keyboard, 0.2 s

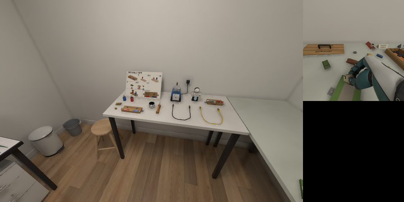R 770 571 146, 38 86 33, 73 -6 -68, 1, tips 15 36 124, 23 52 125, 6 52 125, -10 40 64, -21 39 58. Base. Head 44 30. Camera 657, -2 53 85, 100 3 0

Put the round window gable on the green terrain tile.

> f2 s1 x1
